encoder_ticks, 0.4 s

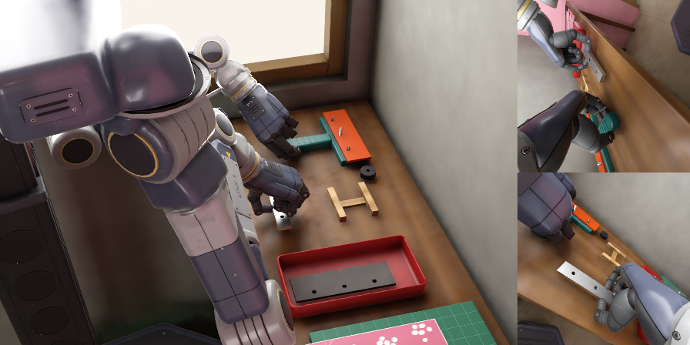R joints 50 22 -123 119 -20 -104 81, 304 -45 811, 0 -1 -100, 98 -21 0, 9, tips 18 31 106, 18 65 107, 6 44 65, -10 41 58, -21 41 52. L joints -9 -11 10 117 39 -76 -111, 399 114 822, 64 2 -76, 10 99 11, 26, tips 16 -25 124, 24 -67 125, 7 -66 125, -10 -43 56, -22 -42 51. Torso joints 572. Base. Camera -40 -807 1638, 28 70 -66, 92 -40 -3
2622,2294,651,3404,1824,862,2975,9,18,31,106,18,65,107,6,44,65,-10,41,58,-21,41,52,1947,1922,2161,3378,2488,1188,781,26,16,-25,124,24,-67,125,7,-66,125,-10,-43,56,-22,-42,51,572,0,0,2048

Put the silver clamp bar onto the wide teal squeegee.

2572,2245,747,3453,1793,802,2884,0,19,44,100,21,52,101,6,45,63,-11,42,57,-21,41,52,1947,1922,2161,3378,2487,1188,782,12,18,-59,110,22,-49,118,5,-51,119,-10,-43,56,-21,-41,51,572,0,0,2048
